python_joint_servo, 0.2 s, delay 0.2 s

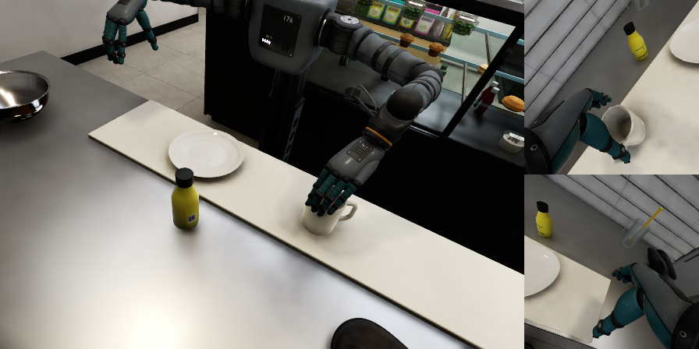R joints 81 69 -52 115 -103 87 -131, 448 -240 210, 0 14 -99, 100 -5 -1, 96, tips 15 -13 123, 21 106 124, 4 106 125, -13 107 122, -28 104 102. L joints 84 70 -75 81 94 -63 -12, 518 351 124, 0 0 -100, -93 37 0, 96, tips 15 12 123, 21 -106 124, 4 -106 125, -13 -107 122, -28 -104 102. Torso joints 768. Camera 1007 371 575, -68 -25 -69, -47 87 15
right.servo_j([1.406, 1.198, -0.912, 2.013, -1.801, 1.527, -2.295])
right.gripper.move(0.096)
right.move_thumb(0.015, -0.013, 0.123)
right.move_index(0.021, 0.106, 0.124)
right.move_middle(0.004, 0.106, 0.125)
right.move_ring(-0.013, 0.107, 0.122)
right.move_little(-0.028, 0.104, 0.102)
left.servo_j([1.465, 1.219, -1.307, 1.418, 1.640, -1.091, -0.216])
left.gripper.move(0.096)
left.move_thumb(0.015, 0.012, 0.123)
left.move_index(0.021, -0.106, 0.124)
left.move_middle(0.004, -0.106, 0.125)
left.move_ring(-0.013, -0.107, 0.122)
left.move_little(-0.028, -0.104, 0.102)
torso.move(0.768)

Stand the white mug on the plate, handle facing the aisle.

right.move_thumb(0.015, -0.012, 0.123)
left.servo_j([1.387, 1.227, -1.320, 1.427, 1.636, -1.001, -0.230])
